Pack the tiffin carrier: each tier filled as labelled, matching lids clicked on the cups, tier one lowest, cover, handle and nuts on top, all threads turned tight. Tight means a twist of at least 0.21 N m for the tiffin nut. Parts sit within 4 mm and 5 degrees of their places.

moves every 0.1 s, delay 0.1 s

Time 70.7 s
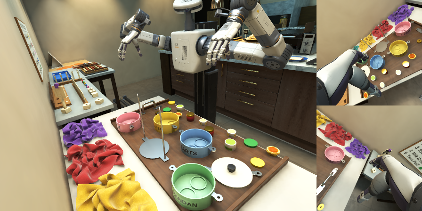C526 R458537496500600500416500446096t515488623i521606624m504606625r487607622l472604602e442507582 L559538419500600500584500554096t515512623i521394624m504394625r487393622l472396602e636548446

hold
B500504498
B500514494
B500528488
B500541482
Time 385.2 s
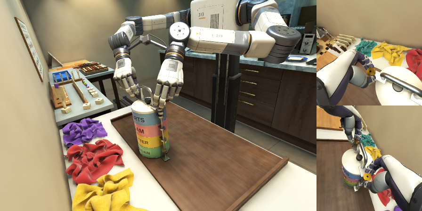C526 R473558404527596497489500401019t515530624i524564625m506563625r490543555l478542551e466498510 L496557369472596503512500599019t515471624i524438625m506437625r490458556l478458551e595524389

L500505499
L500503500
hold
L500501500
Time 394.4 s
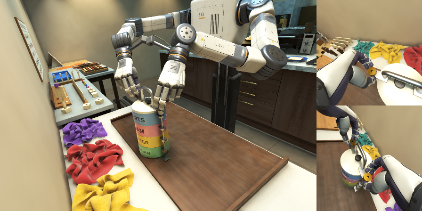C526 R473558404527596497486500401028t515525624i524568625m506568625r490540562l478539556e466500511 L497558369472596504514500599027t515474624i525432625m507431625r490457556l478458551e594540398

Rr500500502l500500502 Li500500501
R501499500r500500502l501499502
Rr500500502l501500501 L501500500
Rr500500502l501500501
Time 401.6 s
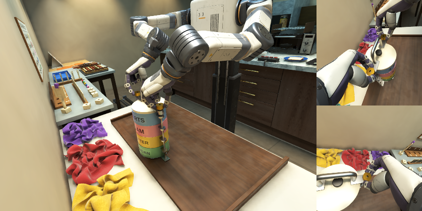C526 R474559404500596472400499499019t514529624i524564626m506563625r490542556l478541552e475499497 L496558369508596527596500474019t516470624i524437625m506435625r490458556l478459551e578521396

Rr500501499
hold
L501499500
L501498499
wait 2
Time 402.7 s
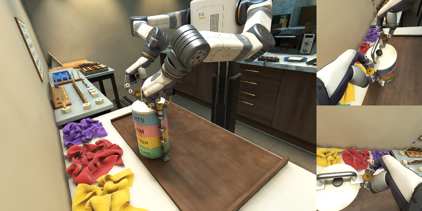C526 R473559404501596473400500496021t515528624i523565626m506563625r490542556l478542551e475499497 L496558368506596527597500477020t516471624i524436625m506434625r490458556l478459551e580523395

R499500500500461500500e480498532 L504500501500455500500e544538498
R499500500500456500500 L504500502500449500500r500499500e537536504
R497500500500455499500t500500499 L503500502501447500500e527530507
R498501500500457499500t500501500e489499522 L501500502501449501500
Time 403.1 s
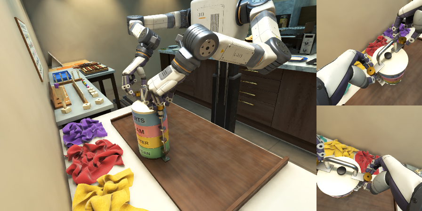C526 R474558403513596477412500452028t515525624i524568626m506568626r490542556l478542551e468497507 L497558368492596526595500530027t516473624i524432626m506431626r490459556l478459551e595536395

R497501500499459499500 L501500502500451500500
R498500499499462500500m500501500r500498502l500499502 L501500502500454500500m500500499
R498500498499464500500 L501500502500456500500
R499500498499465500500r500499502 L500500502500459500500m500501500
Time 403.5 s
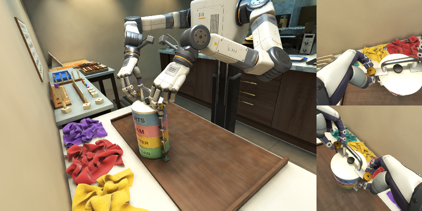C526 R473558403524596487451501413028t515525624i524569626m506568626r490542556l478541551e465499513 L497558369477596515557500582027t516473624i524432626m506431625r490458556l478459551e598543398

R499500498500466500500r500500503l500500502 L500500502500460500500i500502499
R500500499500472500500r500500504l501499504e508515487 L499500502500468500500
R501500499499485500500r500499504 L499500501500483499500
R501500500499495500500r500498503l501499504 L501500500500494499500
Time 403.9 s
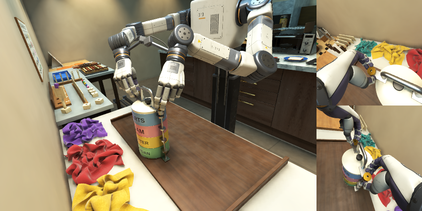C526 R473558403528596498492501400028t515526624i524569626m506568626r490541560l478540555e467506509 L497558369472596502508500600026t516473624i524432625m506432625r490458556l478459551e589546403

Rr500499503 Li499501500
hold
Rl500500502
Rr500501502 L499500500
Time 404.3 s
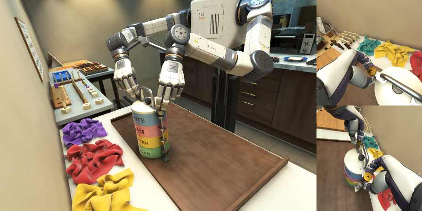C526 R473558403528596499497500400028t515526624i524569626m506568626r490539564l479539558e468507509 L497558369472596500503500600026t516473624i524432625m506432625r490458556l478459551e587545404

Rt500505500i500494500m500494500 L499500500501501500500t499496500i499500500m500505500r500502510l501502509
R500500500501502501500 L499500499501503500500i500499500
R500500501501510501500i500493499 L499501499500512500500m500505500
R500500501501522501500t501502499i500497499m500498499 L499501498500526500500t501500500i500501500m500501499
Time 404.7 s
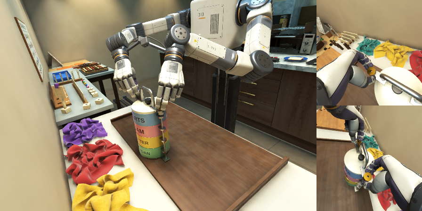C526 R473558403528596499496500400023t515528624i524565626m506565626r490540566l478539560e467506509 L497558369472596502504500600023t515471624i523432625m506434626r490460563l479461557e587545404

R500501502500531500500t501508498i499496499m500495498r500500499l500500498 L500501498500537500500t501494498i500504499m500503498r500500499l500500499
R501500503500535500500t502514496i499494498m499492496r500500497l501500497e494480509 L500500498500541500500t501488496i499506498m500506497r500500497l500500497e516498491
R501500503500535500500t501511497m499493497e498495505 L500499498500541501500t500485496i499507499m500507498e520490486
R501500503500537500500r500500497l501501497 L498499498500544501500t499485496i499506499r500500497l501500497
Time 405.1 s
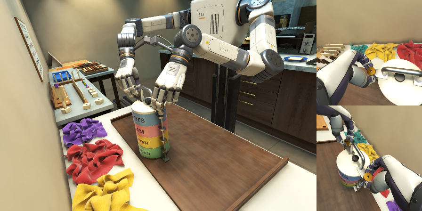C526 R473559403525596490462501408020t515529624i524564626m506565626r490540565l478539558e465500513 L497558369476596513545499589021t516471624i523434625m506435625r490460565l479461558e595545400

R501500502499541500500r500500497 L498499498500549501500t500489497r500500497
R502500501499545500500t501511497m500493497l500500498 L498500499500553501500t500488497i499507498l501499498
R502500501500547500500t501512497i499493498m500492497r500500497l500500498 L498500500500555501500t500490497r500500497l500499498
R502499501500545500500t501514496m500491497l500500498 L497500501500553501500t500489497i499508498l500500498
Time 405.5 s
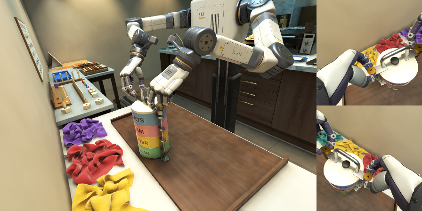C526 R473559403516596478420500440020t515529624i524563625m506565625r490540561l479540555e466500510 L497558368488596525589499545019t516468624i523433625m506436625r490460561l479460555e597538395

R502499501500540500500r500501497l500501498 L497500502500548500500r500499497l500500498
R502499501500533500500m500492497l500501498 L498499503500539500500l500499498
R501499501500520500500t502513496r500501498l500501498 L499499503500524500500r500499498l500499498
Rt502510497i499495498m500493497r500501498l500501498
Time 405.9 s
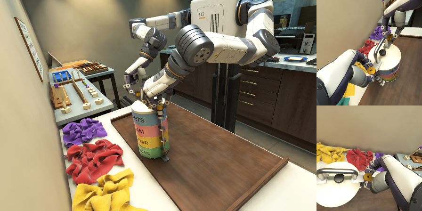C526 R474559403503596473400500491020t514529624i524563625m506565626r490541558l478541553e474502499 L496558367505596528599500483019t515469624i523433625m506436625r490459558l479460553e582525395

Rt502509498i499496499 Lt501488496i500507498r500499499l500499499
Rt502510498r499501499
Rm500494498r499502499
Lr499499499
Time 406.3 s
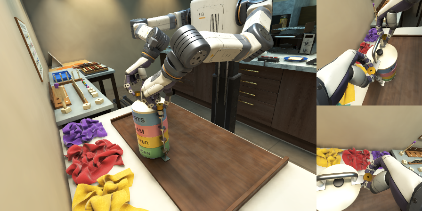C526 R473559403501596473400500497020t515529624i524563625m507565625r490542556l478542551e475502497 L496558368507596527597500475019t515469624i524434625m506436625r490459557l478458551e578522396

R501499501
R502498501
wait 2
R501498501500498500500 L501499503500498500500t502489497i499506498m500505498r500499500
R501498501500495500500t501504499i499498499m500497499 L502499504499494500500t501495499i500502499m500502499
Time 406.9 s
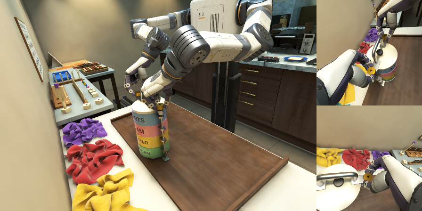C526 R474559403501596473400500497020t515529624i524564626m507565626r490543556l478542551e475502497 L496558368507596527597500475019t515469624i524434625m506437625r490458556l478458551e578522396

R500498501500483500500t500499500i500501500m500501500e490496514 L503500503499480499500t500501500i500499500m500499500r500501500
R499498501500471500500t500497500i500503500m500503500 L503500503500465499500t500502500i500497500m500497500r500501500
R499499502500461500500t500496500i500503500m500503500e480496533 L504500503500452500500t501502500
R498500502500456500500 L504500503500447500500
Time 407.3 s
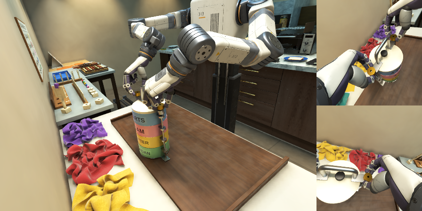C526 R474558403508596474404500471025t515527624i524566626m507567626r490543556l478542551e471501502 L497558368499596528600499506024t513472624i524432625m506434625r490458556l478458551e587529395

R498500500500454500500t500499500i500501500e485498529 L503500503500446500500i500501500
R497501499500453499500e489497523 L502500502500445500500
R498500498500456499500 L501500502500447501500m500502499
R497499498499460499500e498505506 L501499502500452501500
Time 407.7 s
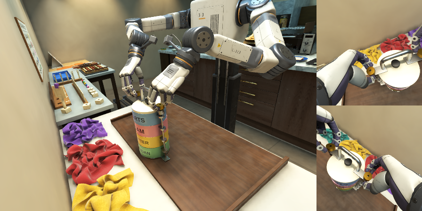C526 R474559404522596485439501421028t515525624i524568626m507569626r490543556l478542551e465500512 L497558369481596519571500571025t514472624i524432625m506432625r490458556l478458551e600540395

R498499498499463499500i500501500r500499502l500499501 L500499502500455500500
R498501499499465500500r500498504l501498503 L500500503500458499500i500501500m500502500
R500501499499468500500m500499499r501497505l501497504 L500502503500462499500m500501500
R500500499499479500500i500499500r500499506l501499505 L500501501500476500500
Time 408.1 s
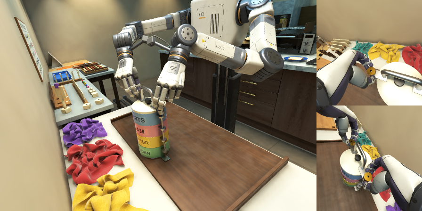C526 R473558404527596496483501401029t515526624i524569626m507569626r490541558l478540553e466504512 L497558369473596505519500598024t514472624i524432625m506433625r490458556l478458551e594543400

L500501501
Ri500499500r500500504l500500503 L501500500501498499500
Rr500500502
Rr500500502l500500502
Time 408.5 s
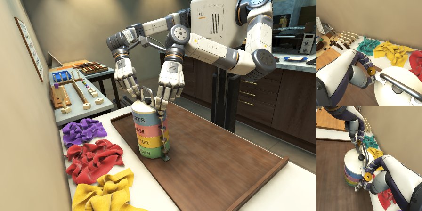C526 R473558403528596499496500400028t515526624i524568626m507568625r490541564l478539557e467507510 L497558369472596501504500600024t514472624i524433625m506434625r490458556l478458551e589544402

Rr500500501 L499500501500500500500
R499500500 Lm500499500
R498501500
hold
